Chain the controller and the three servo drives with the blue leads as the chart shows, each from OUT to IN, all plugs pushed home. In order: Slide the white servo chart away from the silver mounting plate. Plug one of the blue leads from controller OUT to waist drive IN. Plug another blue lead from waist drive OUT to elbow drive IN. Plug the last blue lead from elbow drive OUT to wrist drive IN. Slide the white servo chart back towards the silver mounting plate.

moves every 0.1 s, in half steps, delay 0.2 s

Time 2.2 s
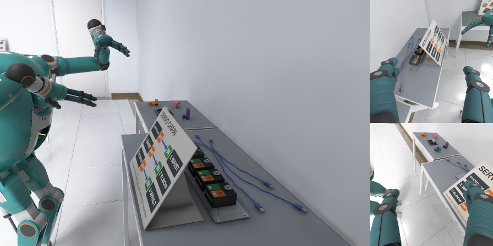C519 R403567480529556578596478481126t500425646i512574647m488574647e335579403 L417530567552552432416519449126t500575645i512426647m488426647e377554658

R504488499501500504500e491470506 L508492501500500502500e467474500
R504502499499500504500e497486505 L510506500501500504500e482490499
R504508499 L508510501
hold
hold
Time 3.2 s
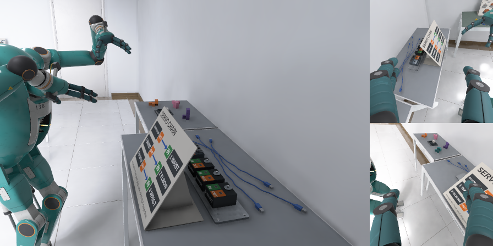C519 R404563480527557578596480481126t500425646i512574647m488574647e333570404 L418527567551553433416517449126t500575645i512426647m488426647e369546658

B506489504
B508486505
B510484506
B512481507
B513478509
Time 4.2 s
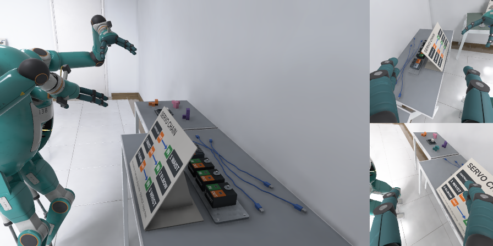C519 R418563467523557579597480486126t500425646i512574647m488574647e350570389 L428526554555553435418518445126t500575645i512426647m488426647e374546644

B520465514
B521464515
B522463515
B523462515
B524461515
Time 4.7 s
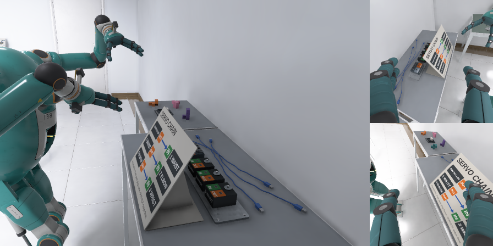C519 R433563454519557580598480491126t500425646i512574647m488574647e368570374 L438526542558553438421518441126t500575645i512426647m488426647e380546629

B524460516
B524460516
B523460516
B523461515
B523462515
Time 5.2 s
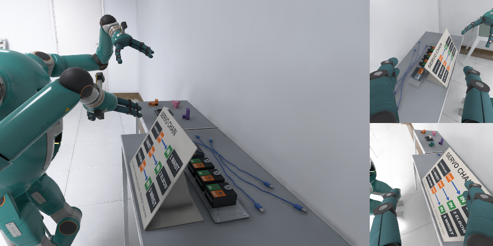C519 R451563441514557581598480496126t500425646i512574647m488574647e391570357 L451526529562553442425518436126t500575645i512426647m488426647e387546613

B523462515
B522463515
L500500500 B521465514
B520467513
B518468512
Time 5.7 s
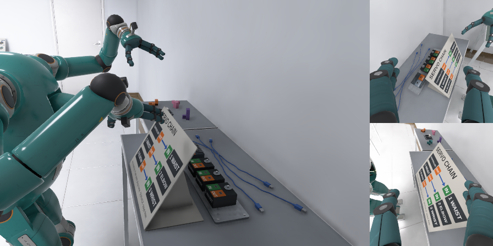C519 R469563429510557582598480502126t500425646i512574647m488574647e414570341 L464526517565553445428518432126t500575645i512426647m488426647e396546597

B517470512
B516472511
B515475510
B514477509
B512480508
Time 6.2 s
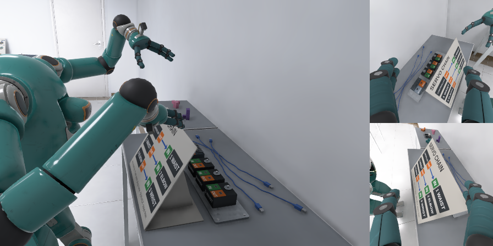C519 R483563420506557582598480506126t500425646i512574647m488574647e433570330 L475526507567553448432518429126t500575645i512426647m488426647e403546584

B510483507
B508486505
B507489504
B505492503
B503495502
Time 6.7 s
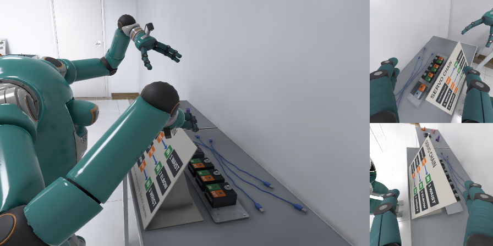C519 R492563415504557582598480509126t500425646i512574647m488574647e445570323 L482526502568553450433518428126t500575645i512426647m488426647e408546577

hold
hold
hold
hold
hold
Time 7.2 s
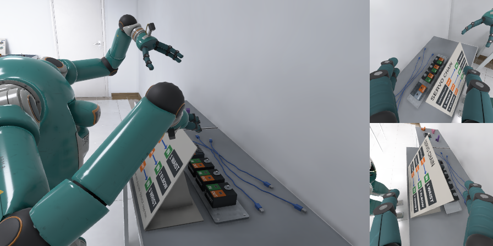C519 R494563415504557582598480509126t500425646i512574647m488574647e448570322 L483526502569553450434518427126t500575645i512426647m488426647e410546575

hold
hold
hold
E505510
E516534
E529563
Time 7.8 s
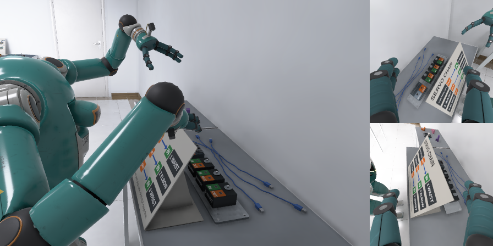C519 R494563415504557582598480509126t500425646i512574647m488574647e448570322 L483526502569553450434518427126t500575645i512426647m488426647e410546575

E537581
E535577
E524552
hold
hold
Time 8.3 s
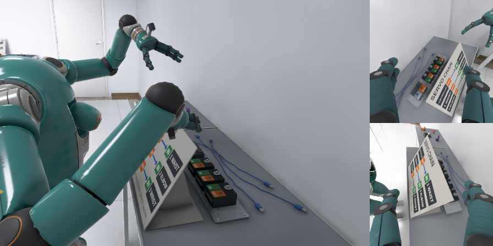C519 R494563415504557582598480509126t500425646i512574647m488574647e448570322 L483526502569553450434518427126t500575645i512426647m488426647e410546575

hold
hold
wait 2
R506500502496500499500t500504500i500496500m500496500 L496512507495502503500t500496500i500504500m500504500
R513498506492500498500t500512500i500488500m500488500 L491528516491506503500t500488500i500512500m500512500
R524496511487502494500 L482554530485510508500t500488500i500512500m500512500
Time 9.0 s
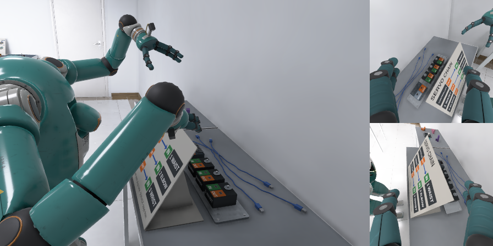C519 R494563414504557582598480509126t500425646i512574647m488574647e448570322 L483526502569553450434518427126t500575645i512426647m488426647e410546575

R535494517481502492500t500510499i500490499m500490499 L476574543478516512500t500490500i500511500m500511500
R542492519476502490500t500507499i500490499m500490499 L469594553473520515500t500493500i500511500m500511500
R548492521472504489500t500506500i500489500m500489500 L467606561468522517500t500494500i500511500m500511500e426612496
R552492522472504487500t500506500i500488500m500488500 L464610562465522519500t500495500i500511500m500511500e432612483
R552492522472504487500t500506500i500487500m500487500 L464612562465522519500t500494500i500511500m500511500e441600474
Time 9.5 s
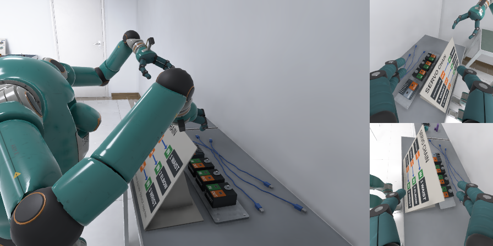C519 R501562417508568573597477511101t500440645i512558647m488558647e456561325 L477542510558549435425500434101t500560646i512442647m488442647e396563578

R552492522471504487500t500508500i500488500m500488500 L464612562467522519500t500493500i500511500m500511500e451584470
R552492522471504487500t500508500i500488500m500488500 L465612560468522517500t500492500i500511500m500511500
R552494522472504489500t500509500i500488500m500488500 L466612556469522518500t500491500i500512500m500512500
R552492522472504489500t500509500i500488500m500488500 L468608549472522516500t500491500i500510500m500510500
R551492524471504487500t500509500i500488500m500488500 L477598528477518514500t500491500i500505500m500505500
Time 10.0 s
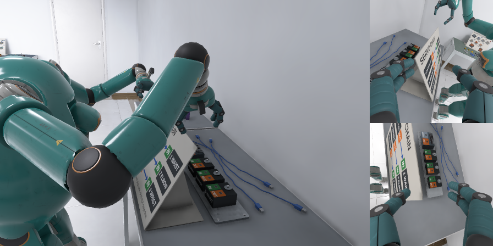C519 R515561423518583553594470516073t500450646i512540647m488540647e471551338 L467571527536531412416469455075t500551646i512459647m488459647e381588572

R549492524471502487500t500510500i500488500m500488500 L486586506483512509500t500491500i500504500m500504500
R549492524472502487500t500512500i500490500m500490500 L495576482490508505500i500501500m500501500
R550494522472504487500t500512500i500495500m500495500 L504564466497504503500t500493498i500508498m500508498
R546494520474504488500t500512500i500496500m500496500 L508552461t500497500i500501500m500501500
R538494518478502489500t500509500i500499500m500499500 L507544463t500494499i500504499m500504499
